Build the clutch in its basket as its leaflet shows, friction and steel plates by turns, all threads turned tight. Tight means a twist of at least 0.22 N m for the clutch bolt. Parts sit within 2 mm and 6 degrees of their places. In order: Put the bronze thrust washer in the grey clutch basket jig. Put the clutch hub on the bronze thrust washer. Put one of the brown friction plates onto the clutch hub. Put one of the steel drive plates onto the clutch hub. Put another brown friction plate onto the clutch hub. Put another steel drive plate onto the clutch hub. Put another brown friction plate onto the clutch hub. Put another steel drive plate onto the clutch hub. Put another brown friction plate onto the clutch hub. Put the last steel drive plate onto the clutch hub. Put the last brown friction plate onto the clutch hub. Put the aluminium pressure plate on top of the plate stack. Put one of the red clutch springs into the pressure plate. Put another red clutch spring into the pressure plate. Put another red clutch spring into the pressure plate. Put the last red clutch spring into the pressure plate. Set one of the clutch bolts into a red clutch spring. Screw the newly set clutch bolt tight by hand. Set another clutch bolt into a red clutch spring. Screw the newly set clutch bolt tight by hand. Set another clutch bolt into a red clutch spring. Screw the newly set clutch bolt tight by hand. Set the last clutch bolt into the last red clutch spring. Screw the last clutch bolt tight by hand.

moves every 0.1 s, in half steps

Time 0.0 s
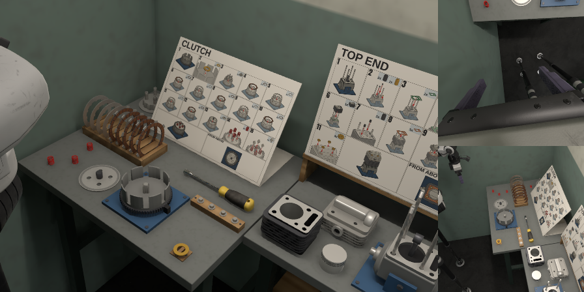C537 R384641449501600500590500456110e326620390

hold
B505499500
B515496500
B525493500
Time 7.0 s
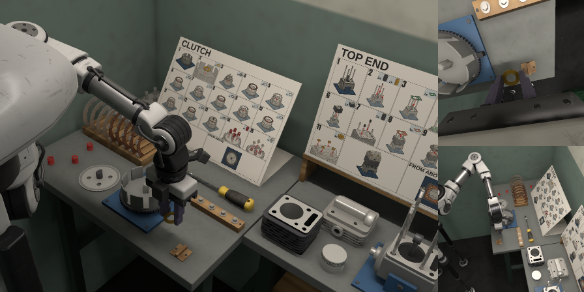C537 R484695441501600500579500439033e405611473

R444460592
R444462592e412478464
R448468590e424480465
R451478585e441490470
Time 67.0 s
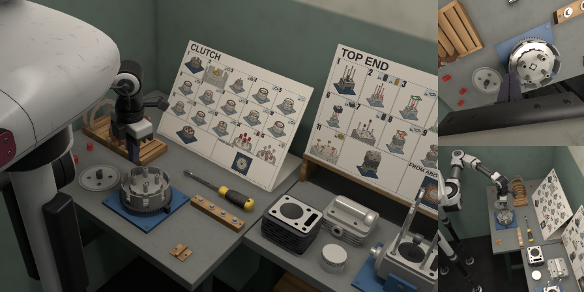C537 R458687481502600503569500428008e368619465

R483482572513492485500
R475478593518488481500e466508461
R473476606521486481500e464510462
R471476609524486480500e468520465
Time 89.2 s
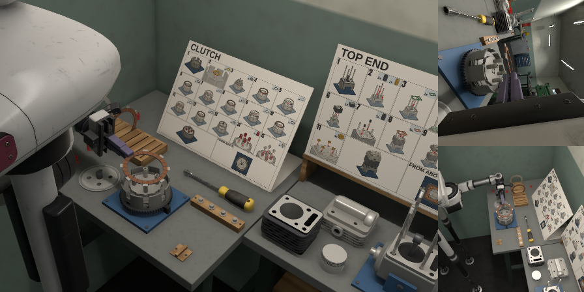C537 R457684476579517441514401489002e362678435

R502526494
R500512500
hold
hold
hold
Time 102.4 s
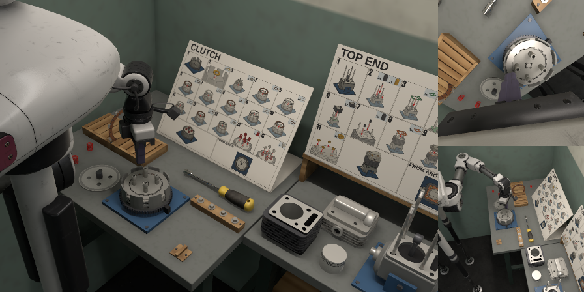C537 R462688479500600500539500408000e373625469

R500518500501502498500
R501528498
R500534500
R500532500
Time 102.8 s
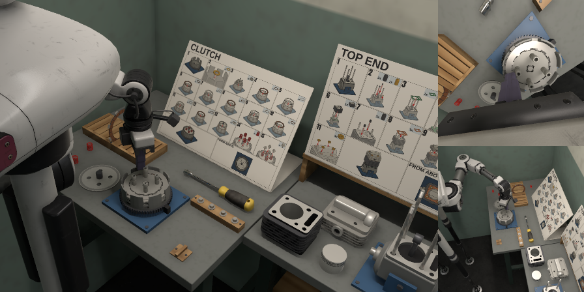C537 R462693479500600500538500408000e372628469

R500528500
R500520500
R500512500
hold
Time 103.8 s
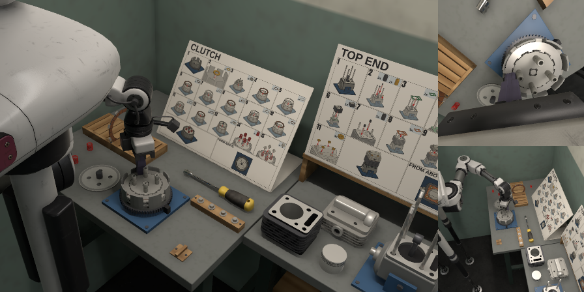C537 R462697480500600500538500408000e372631469

R499498502
R500490500
R500482500
R500468500e498476499
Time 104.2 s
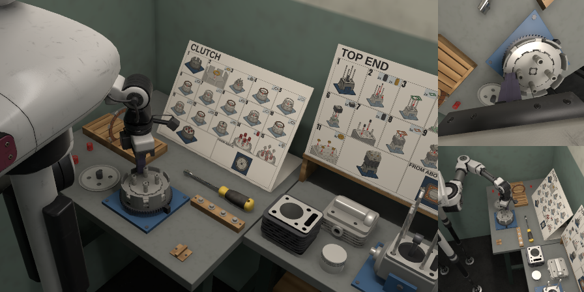C537 R462696480500600500538500408000e372630469

R498460499
R500464500
R501476498
R502486501
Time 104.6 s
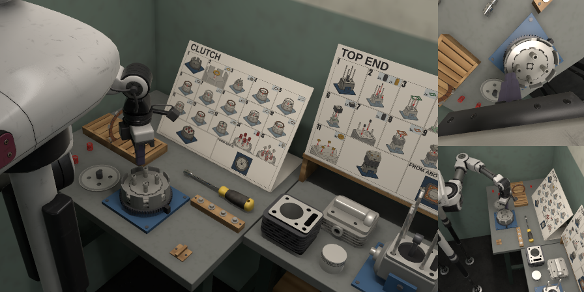C537 R462689480500600500538500408000e372626469

hold
hold
hold
R493498510500496497518
R485496524502492494500
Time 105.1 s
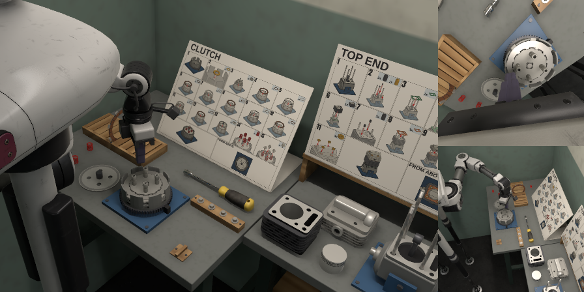C537 R462688480500600500538500408000e372626469

R475490546505484489500
R466486564508478486500
R458482583510474483500e453512452
R450482594513470482500e455512450
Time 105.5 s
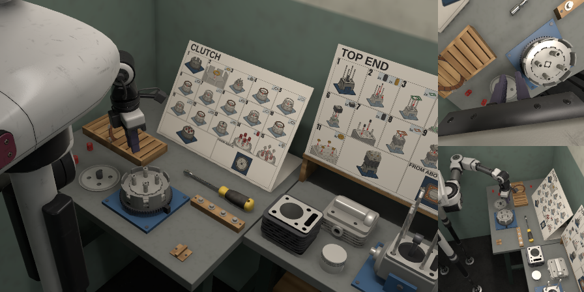C537 R455685492510599506551500414018e364628461

R448480600514468480500e460514456
R447480602516468482500e469516461
R448482600516468482500e476518468
R448482596516470484500
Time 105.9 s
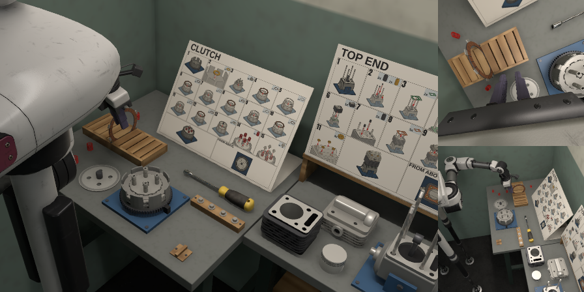C537 R445682510519597517567500426018e357631453

R457490580514474488500
R468498561511480491500
R482506536509488494500
R490508517505494496500
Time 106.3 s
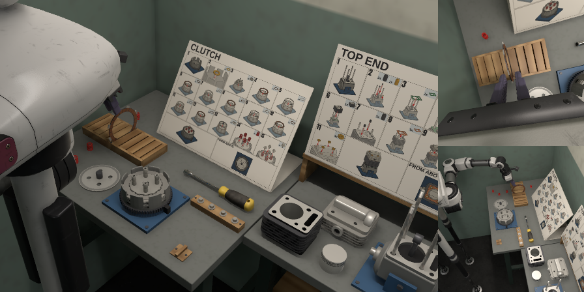C537 R437681526523593529579500439018e355635450

hold
R499502502
hold
hold
R503504502
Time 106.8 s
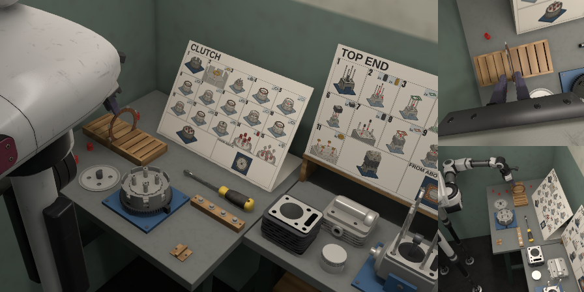C537 R436682527523592530579500439018e355636450

R505510503
R507518507e505502506
R509522509500498500500
R507518507
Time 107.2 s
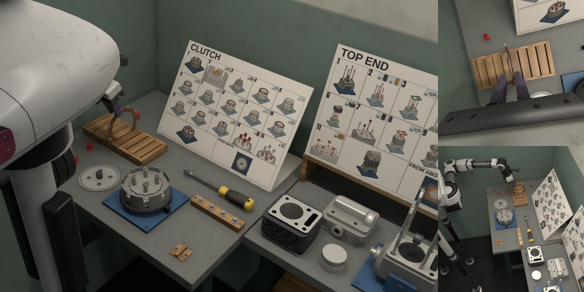C537 R438684528523592530580500440018e356636451

R504516505
hold
hold
hold
R500500500500500500482
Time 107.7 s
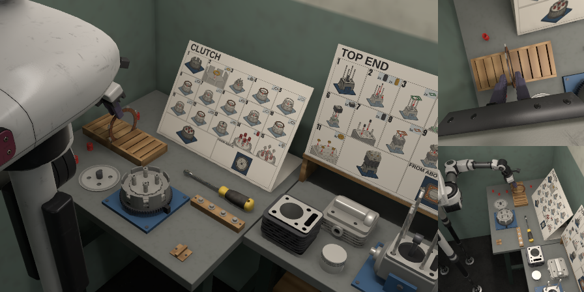C537 R438686529523592530580500440018e357637452

hold
hold
hold
hold
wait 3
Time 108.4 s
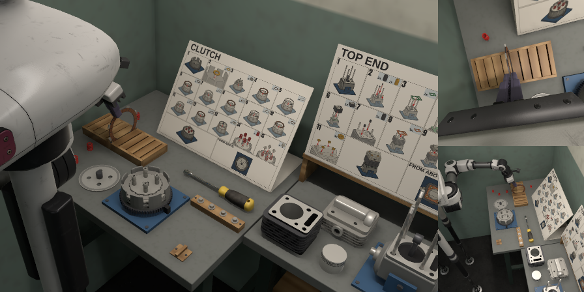C537 R438686529523593530580500440002e357637452

R500494500
R500488500
R500476500
R501464498
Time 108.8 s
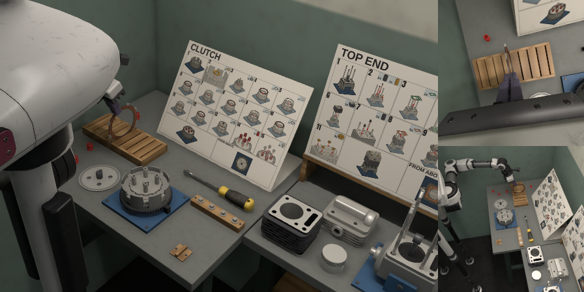C537 R438684529523592530580500440002e357636452

R502454494495502494500
R503452490487504488500e497486498
R504464478472508477500e500500500
R507476466461510469500
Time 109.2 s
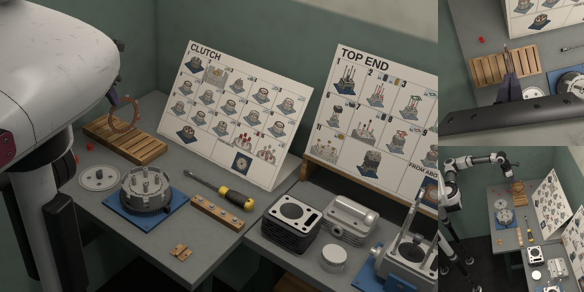C537 R439675526531593521578488438002e356634452

R511486454454512462500
R515494444450512459500
R522502432447514457500
R526504423447514457500e508570489
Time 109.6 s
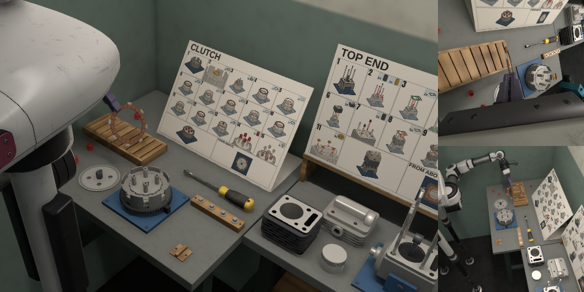C537 R442674513560578482560442445002e357645451

R530506413447514457500e508574481
R533506403447514457500e508580471
R539510395447514457500e511590464
R542512390449514461500e515594454
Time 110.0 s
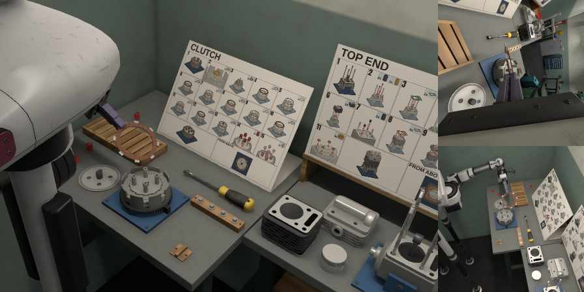C537 R449675496574550456537414465002e359661446

R539520398456512466500e519592450
R535528410464510472500e520582448
R525540437475506480500e518564458
R515544462484504488500
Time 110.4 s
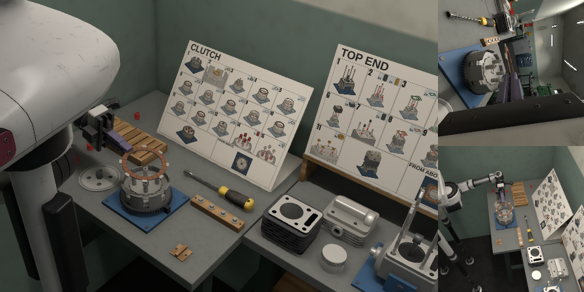C537 R456680478579521442516402487002e363678436

R506538485
R502526494
R500514500
hold
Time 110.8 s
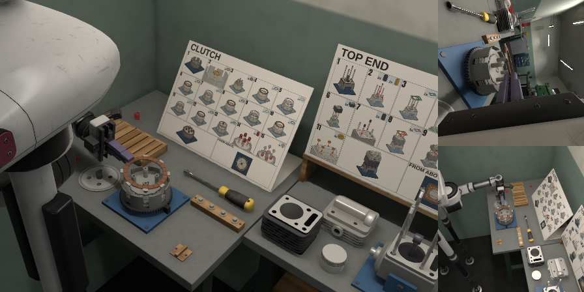C537 R457686476578517440514402490002e364682434

hold
hold
R500506500
R502514501
R503522500
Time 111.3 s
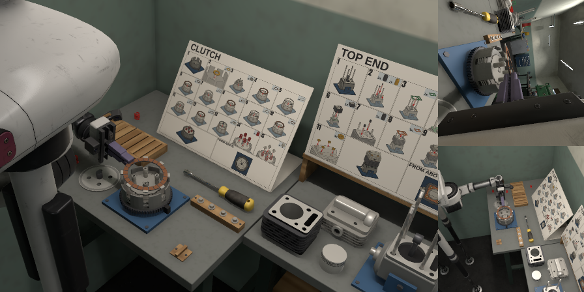C537 R457687476578517440514402490002e365682434

R503526500
R500522500500498500500
R500516500500498500510
R500508500500500500506
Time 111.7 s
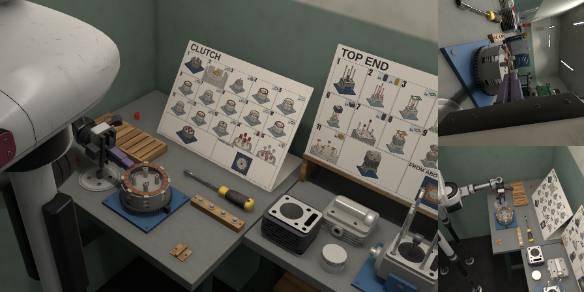C537 R457692476579517441514401490002e366684432

hold
hold
hold
hold
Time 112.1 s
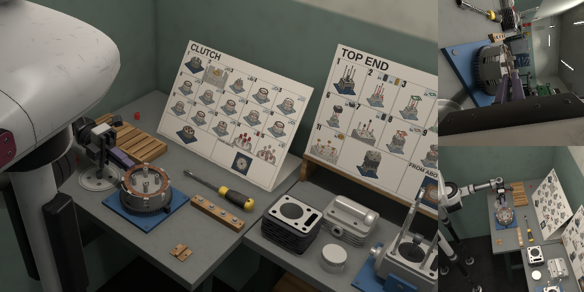C537 R457692476578517440514402490007e366684433

R498498503
R487496511
R476490520e493484507
R473480520e489480509
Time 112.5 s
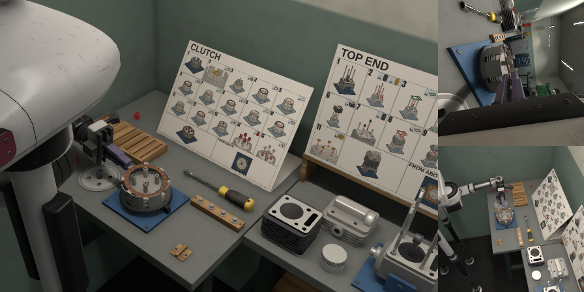C537 R454691479579517441514402490007e365683434

R477474515e490480510
R487480508
hold
hold
hold
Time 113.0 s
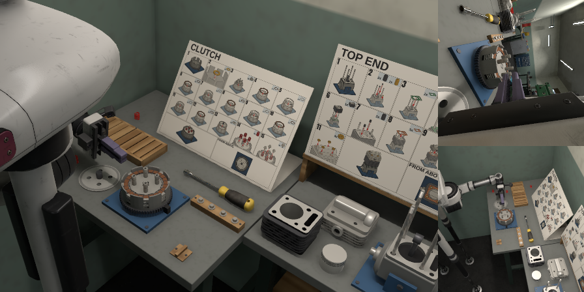C537 R452688480579517441514402490007e364680435

R498502503504500505525
R492506504509500511500
R485510507518500523500
R481512509526500533500
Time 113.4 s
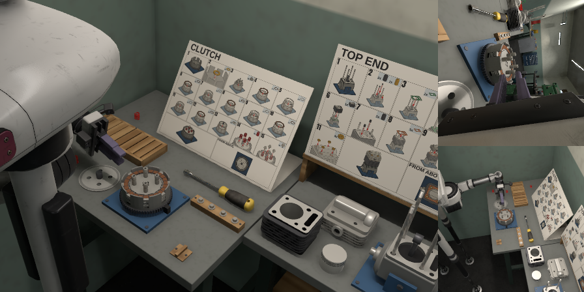C537 R450689481576531443525405482026e362677436

R476514513531500542500e466436513
R473518513535500547500e465426512
R470520515538500550500e467424511
R468520514540500551500e473426510
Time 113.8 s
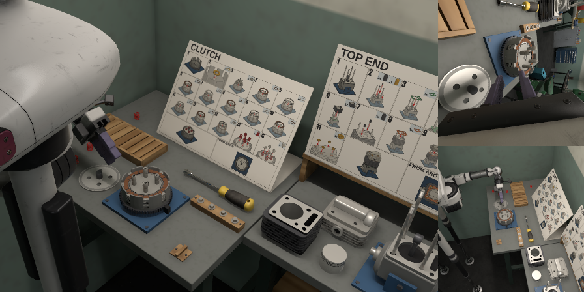C537 R445692483562562453550422463032e356663438

R468520514540500551500e477428511
R470520515538500550500e483430513
R470520515538500550500
R470520515538500550500
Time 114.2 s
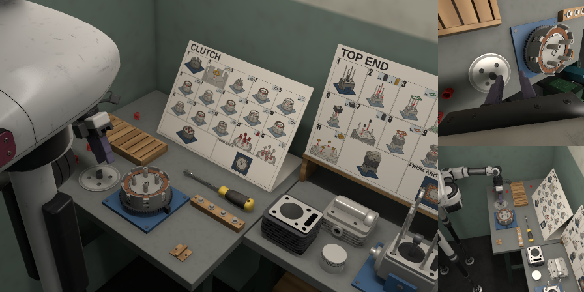C537 R437697487530592477574462444032e352649441

R471520513535500547500
R475522511533500543500
R481526509526500533500
R487528508518500523500
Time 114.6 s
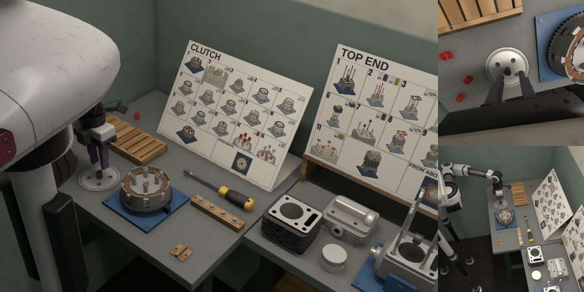C537 R433701489504600497580495440032e353640445

R492524504509500511500
R497518500504500505500e502498504
R498510499e502498501
R500504500e500494503
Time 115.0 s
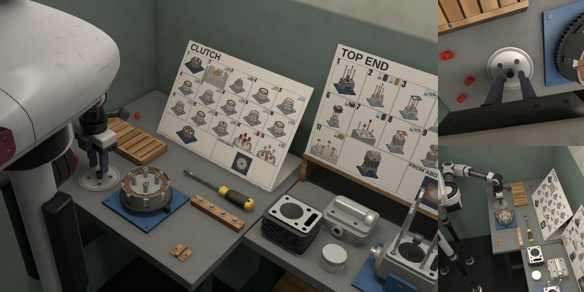C537 R432705489500600500580500440032e353639446

Re500500500
hold
hold
R498508499
